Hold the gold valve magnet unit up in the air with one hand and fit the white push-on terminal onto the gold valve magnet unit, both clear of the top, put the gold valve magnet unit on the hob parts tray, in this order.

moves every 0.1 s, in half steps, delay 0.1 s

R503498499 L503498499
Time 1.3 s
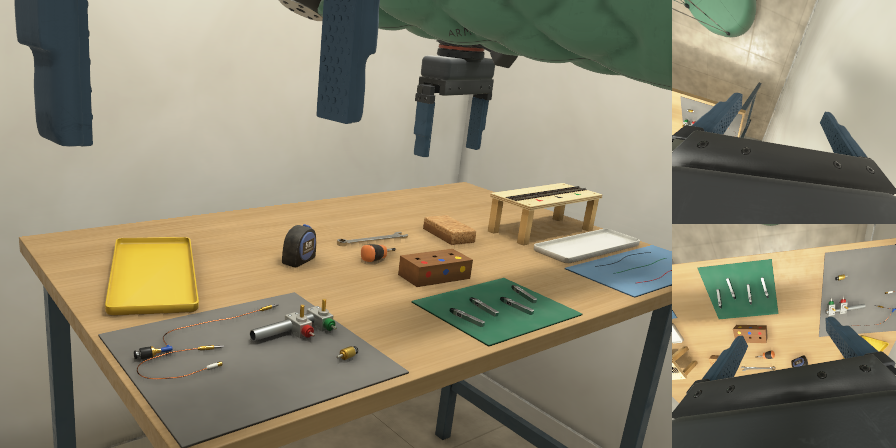C518 R543548485500600500427500432110e651509548 L488513314500600500427500432110e497489432

Le521494519
Le532460523
Le539440526
Le542438524
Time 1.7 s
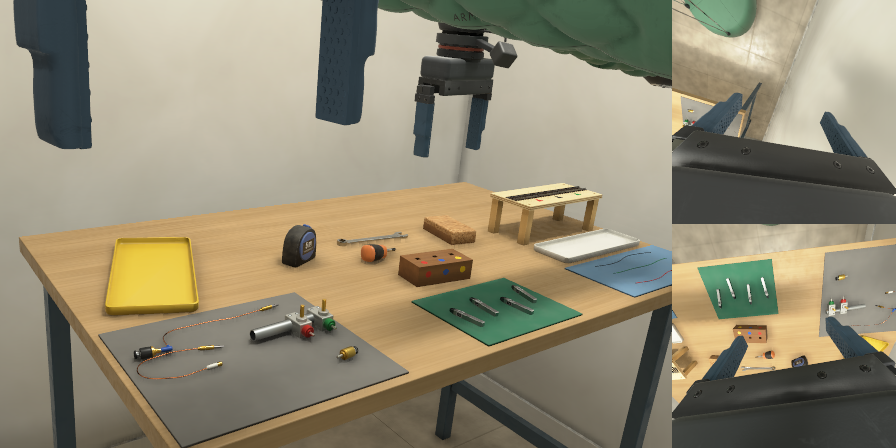C518 R543548485500600500427500432110e651509548 L488513314500600500427500432110e500480434

Le543436521
R501496498 Le544434519
Le544436514
Le543436510
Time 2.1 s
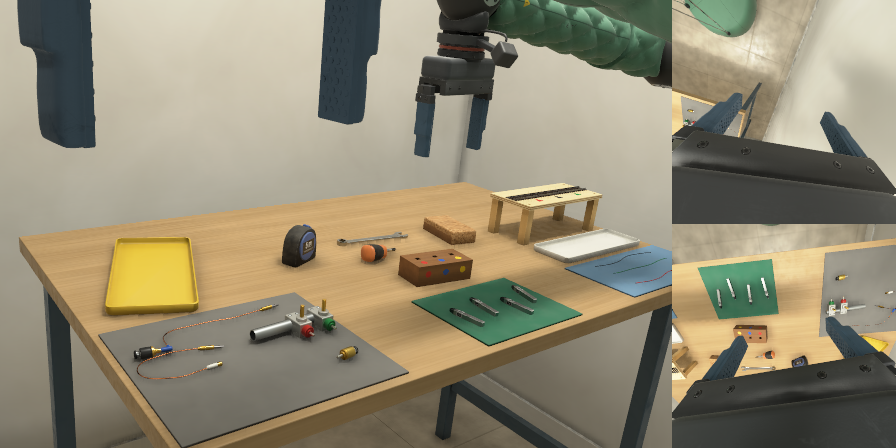C518 R543548485500600500427500432110e651509548 L488513314500600500427500432110e507463435

Le541440509
Le543438505
Le544438504
Le541440498
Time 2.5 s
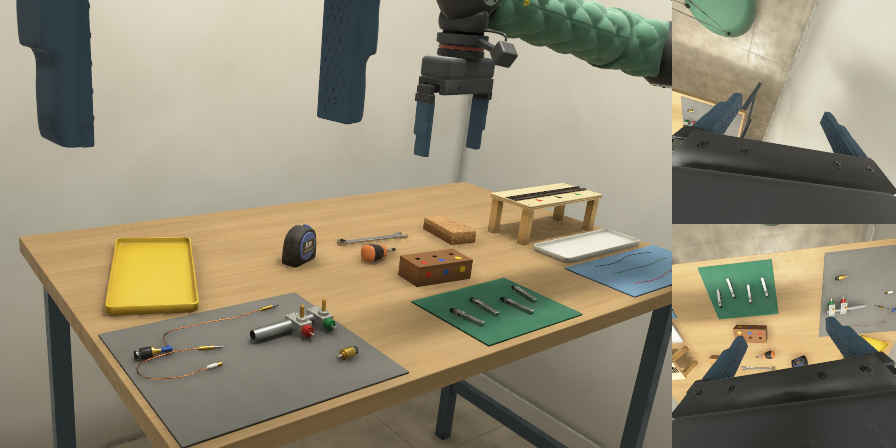C518 R543548485500600500427500432110e651509548 L488513314500600500427500432110e514446434

Le540442496
Le541442494
Le540444491
Le538446489
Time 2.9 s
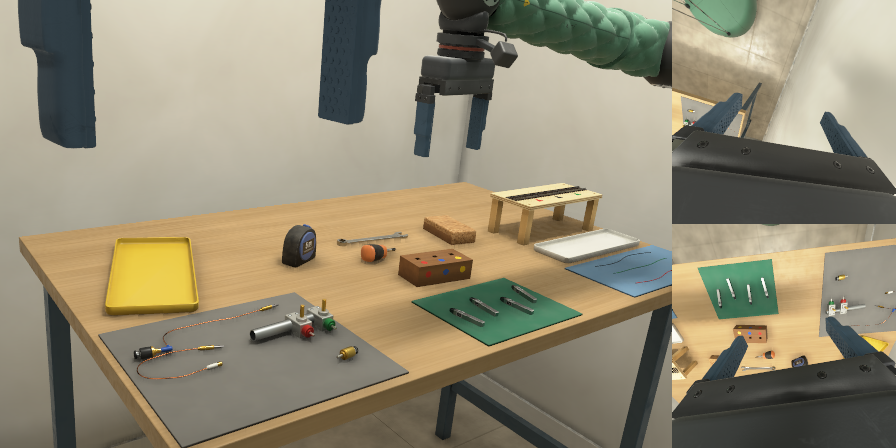C518 R543548485500600500427500432110e651509548 L488513314500600500427500432110e521431430

Le540446485
Le539446483
Le536450479
R500500496499502502460 L501500498500502500460e536448479
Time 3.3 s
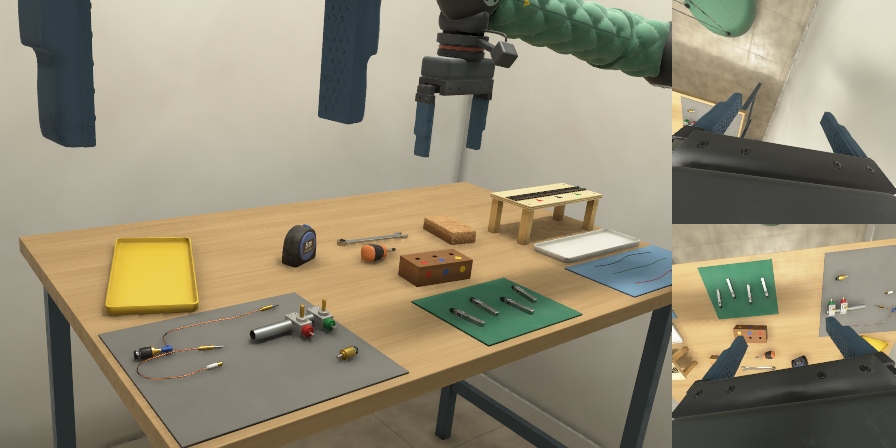C518 R543548485500600500427500432110e651509548 L488513314500600500427500432110e529417423

R493512489497510503460 L500504506500510500460e536458484
R484526481494524504460 L498510516503520499460e527478495
R472548468490542509460 L496522533503536497460e522494508
R461568457485556511460 L492536550506554496460e524496511
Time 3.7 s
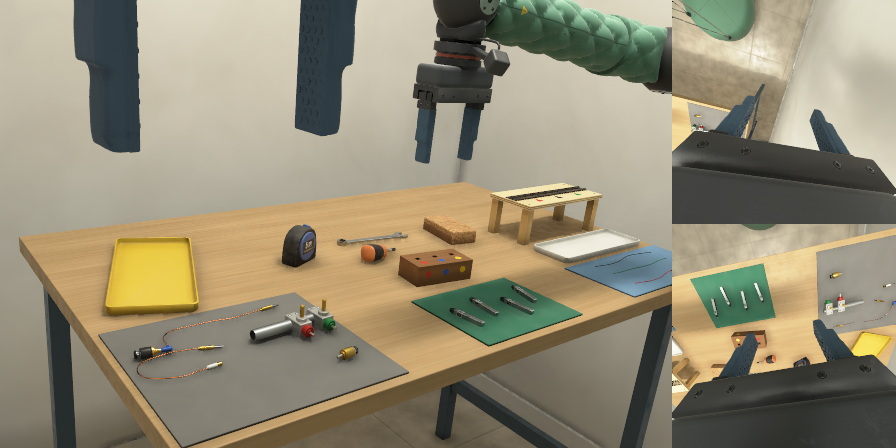C518 R540554482496600496416494446060e649515547 L488516318501600501417502444060e534409419

R456576451481562510474 L490546567508572497464e527492508
R455576449479564509500 L489552575510584497500e525488501
R454578446477568510500 L488556583513592499500e519490501
R454578446475568510500 L490558584515594499500e507504509
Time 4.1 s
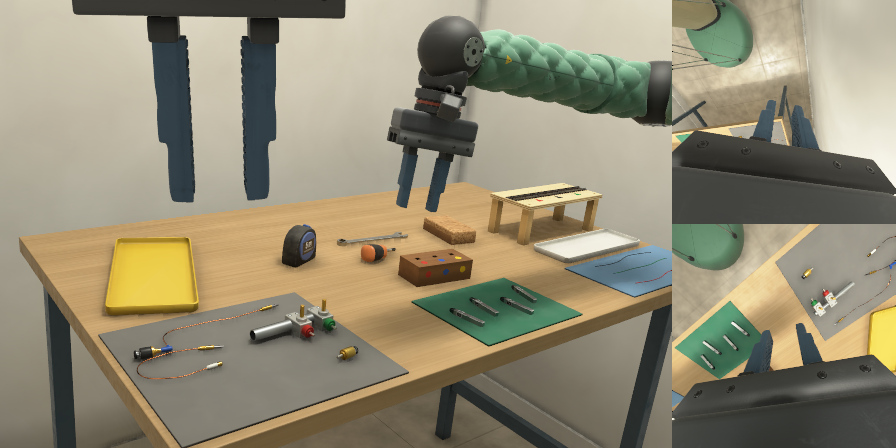C518 R529573470483597484402483499034e646530543 L484529336507600506401506509024e539405419

R453576448472564506500 L490558584515592499500e499504504
R453578448471564504500 L487560585517592500500e493496491
R453578448470562501500 L487560585518592503500e486490480
R455576449468562501500 L487560585520592503500e477492476
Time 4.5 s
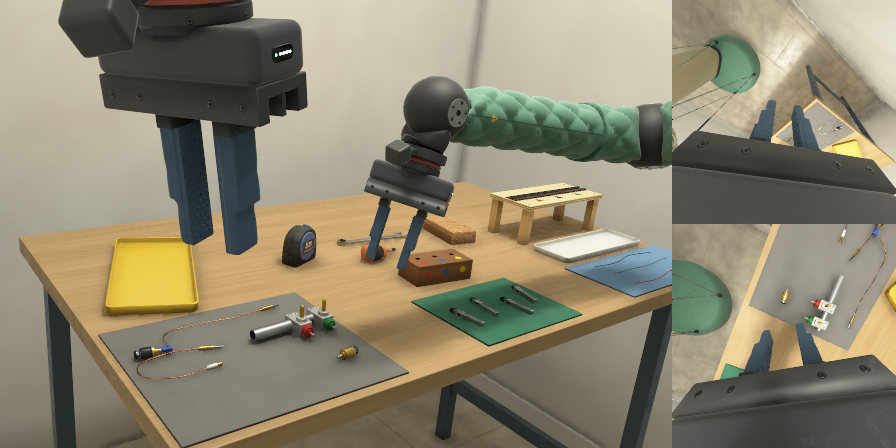C518 R518590459472592474413487547034e643549536 L482543355513599511430501571024e539403416

R458568454468556501500 L488558583521590506500e468494473
R465562457470548499500 L488560583523592507500e458498469
R475544469479534499500 L486560587525594507500e451502466
R485520484487520499500 L486558587525590507500e451520488
